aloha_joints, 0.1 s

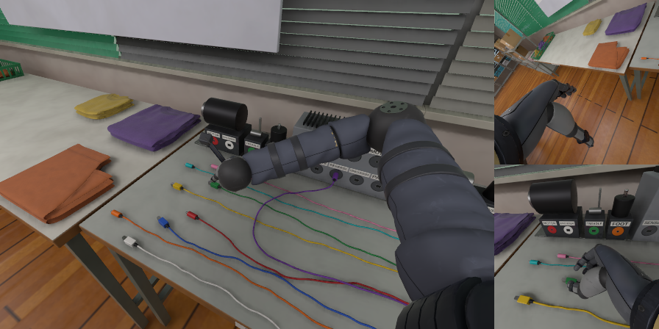R joints 98 44 -116 111 -146 73 -19, 624 -205 854, 56 35 -75, 48 -87 -5, 13, tips 15 27 124, 15 66 125, 6 44 75, -10 40 66, -21 39 60. L joints 20 117 17 90 116 -88 7, 389 478 1223, 0 0 -100, -100 0 0, 96, tips 15 12 123, 21 -106 124, 4 -106 125, -13 -107 122, -28 -104 102. Torso joints 580. Base. Head -28 38. Camera 127 -40 1304, 69 -37 -62, -47 -88 0
[0.344, 2.049, 0.293, 1.568, 2.025, -1.532, 0.130, 1.00, 0.015, 0.012, 0.123, 0.021, -0.106, 0.124, 0.004, -0.106, 0.125, -0.013, -0.107, 0.122, -0.028, -0.104, 0.102, 1.711, 0.772, -2.018, 1.938, -2.543, 1.275, -0.336, 0.14, 0.015, 0.027, 0.124, 0.015, 0.066, 0.125, 0.006, 0.044, 0.075, -0.010, 0.040, 0.066, -0.021, 0.039, 0.060, 0.580, 0.000, 0.000, 0.000, -0.489, 0.666]

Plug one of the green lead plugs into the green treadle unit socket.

[0.344, 2.049, 0.293, 1.568, 2.025, -1.532, 0.130, 1.00, 0.015, 0.012, 0.123, 0.021, -0.106, 0.124, 0.004, -0.106, 0.125, -0.013, -0.107, 0.122, -0.028, -0.104, 0.102, 1.702, 0.763, -2.039, 1.923, -2.587, 1.240, -0.376, 0.14, 0.015, 0.027, 0.125, 0.015, 0.067, 0.125, 0.006, 0.044, 0.075, -0.010, 0.040, 0.066, -0.021, 0.039, 0.060, 0.580, 0.000, 0.000, 0.000, -0.487, 0.666]
